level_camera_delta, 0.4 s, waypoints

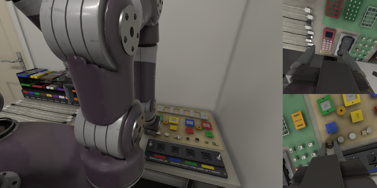R 41 419 470, 13 91 40, 93 2 -36, 26. L -269 294 531, 0 100 0, 98 0 -22, 94. Base. Camera 438, 0 44 90, 100 -1 0

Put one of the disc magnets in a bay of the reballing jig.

R500501500500500500491 L500500500 B500500500
